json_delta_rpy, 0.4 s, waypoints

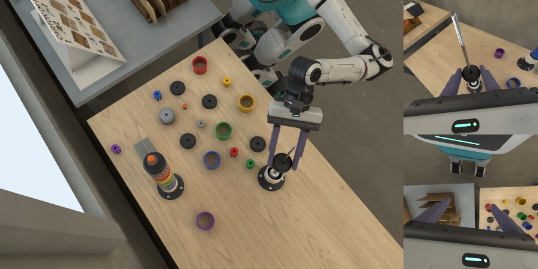R 300 53 297, 0 0 -100, 0 100 0, 128. L 370 689 214, 41 58 -71, 81 -58 0, 55. Base. Camera 632 824 1132, -10 -31 -94, -91 41 -4

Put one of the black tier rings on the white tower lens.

{"right": {"position": {"x": -0.1, "y": 0.0, "z": 0.2}}, "left": {"position": {"x": -0.1, "y": -0.1, "z": -81.6}, "rotation": {"roll": -0.1, "pitch": 0.0, "yaw": -0.1}, "grip": 0.40}, "base": {"forward": 0.1, "left": 0.0, "turn_left": 0.0}}
